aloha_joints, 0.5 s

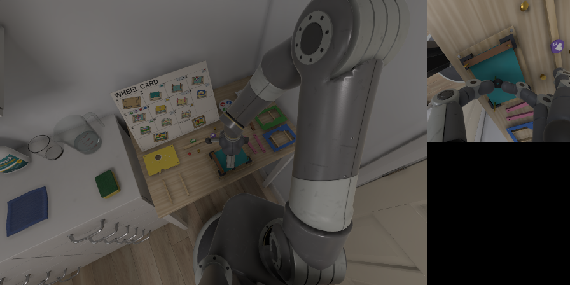R joints -22 34 17 132 -37 21 43, 364 240 57, 0 0 -100, 94 33 0, 12, tips 0 -21 158, 30 111 168, 0 15 161, -30 112 167. Torso joints 830. Base. Head 20 62. Camera 0 179 860, 44 16 -88, 35 -94 0
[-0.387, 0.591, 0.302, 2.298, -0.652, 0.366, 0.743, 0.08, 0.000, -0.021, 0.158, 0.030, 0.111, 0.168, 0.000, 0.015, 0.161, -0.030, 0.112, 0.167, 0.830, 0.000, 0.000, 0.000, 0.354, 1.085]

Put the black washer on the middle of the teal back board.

[-0.425, 0.605, 0.260, 2.313, -0.643, 0.322, 0.815, 0.00, 0.000, -0.018, 0.157, 0.030, 0.111, 0.168, 0.000, 0.011, 0.159, -0.030, 0.111, 0.167, 0.830, 0.000, 0.000, 0.000, 0.354, 1.085]
